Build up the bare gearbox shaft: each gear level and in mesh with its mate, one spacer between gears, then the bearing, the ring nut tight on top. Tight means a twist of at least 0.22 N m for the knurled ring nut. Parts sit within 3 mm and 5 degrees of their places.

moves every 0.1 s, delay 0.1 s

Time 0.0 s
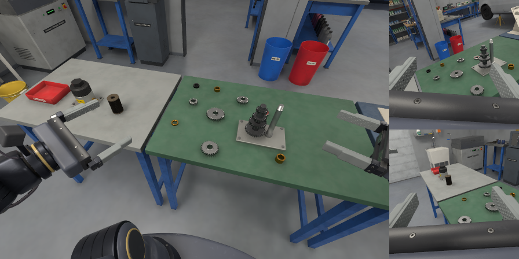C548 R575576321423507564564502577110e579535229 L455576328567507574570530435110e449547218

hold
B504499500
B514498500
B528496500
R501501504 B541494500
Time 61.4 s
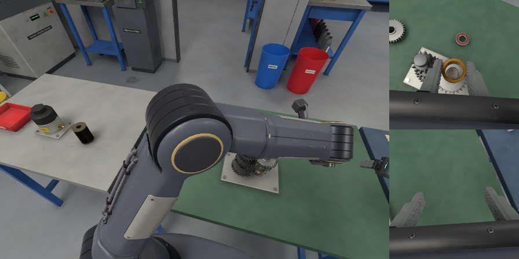C548 R636622320531579553587500450090e569531246 L564619347494577564600500508034e497544292

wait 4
L498499500
hold
hold
hold
L499505499
L499512498
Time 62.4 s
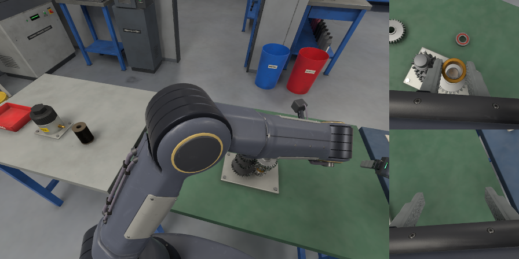C548 R636622320531579553587500450090e569531246 L564619348495577564600500508034e497545292

L498516499
L499516499
L498518499
L499521499
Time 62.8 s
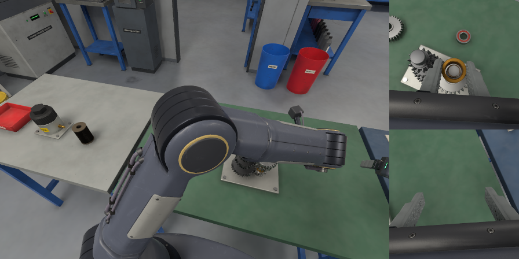C548 R636622320531579553587500450090e569531246 L564626347495577564600500508034e500546293

L499525499
L499528499
L498523499e511507498
L498515499
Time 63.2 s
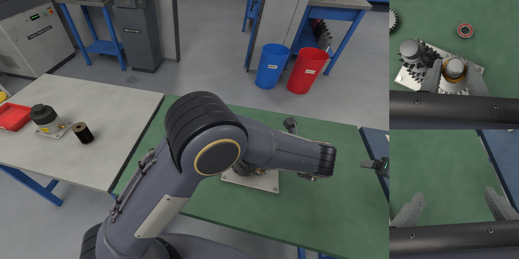C548 R636622320531579553587500450090e569531246 L564638347494577564600501508034e504550293

L498507498
L499502499
hold
hold
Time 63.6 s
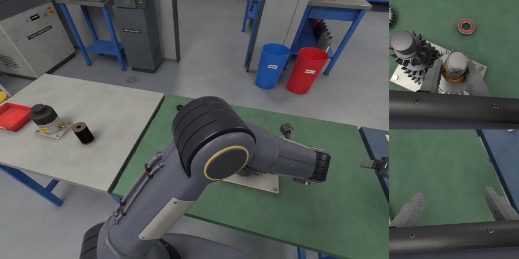C548 R636622320531579553587500450090e569531246 L564640348495577564600500508034e505550293

L499500499500500500511
hold
hold
hold
L499497498
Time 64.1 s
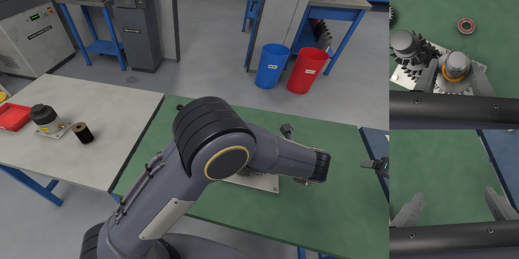C548 R636622320531579553587500450090e569531246 L564641347495577564600500508045e505550293

L499490490
L499480482
L493468480
L485460485
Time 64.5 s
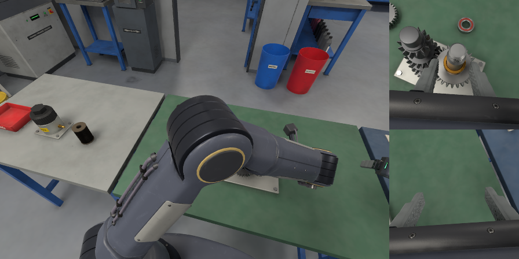C548 R636622320531579553587500450090e568531246 L563633342495577564600500508045e501546290

L474462502499499500500
L465468517498499500540
L459475526498499500540
L458479528499499500540
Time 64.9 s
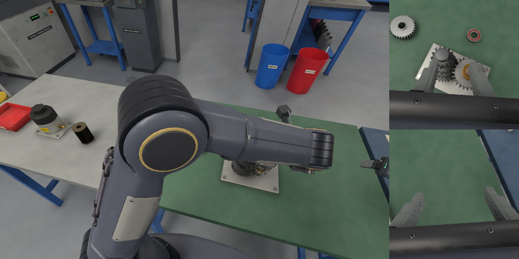C548 R636622320531579553587500450090e569531246 L550619347494578562600500509045e486539291

L456486530499499500540
L456496530498499500540
L458511528498499500540
L461524525499499500532
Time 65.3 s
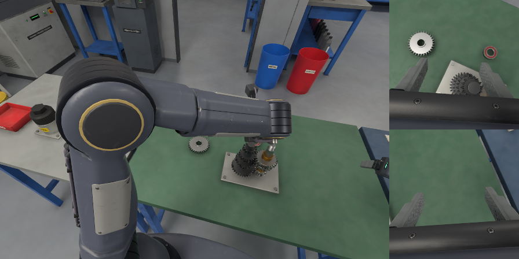C548 R636622320531579553587500450090e569531246 L533617359494579560600500510086e472536295

L464535523499499500500
L469539520e503504511
L472544518499499500500
L475544516
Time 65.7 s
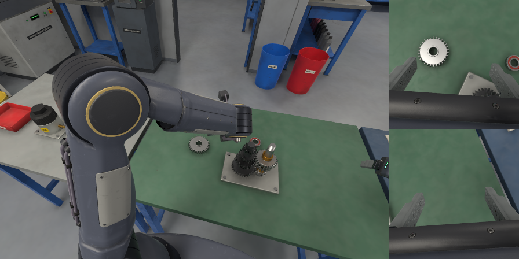C548 R636622320531579553587500450090e569532246 L521632368493580559599500511110e471537298

L475545516499499499500
L476543515499500499500
L478539513499500500500
L481533511499500500500
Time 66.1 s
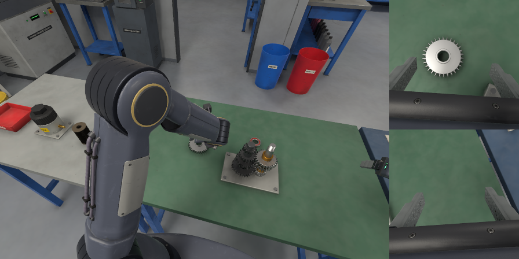C548 R636623320531579553587500450090e569531246 L510653376493581558599500512110e479544308

L486523508
L490516505
L494509502
L497502500500499500500
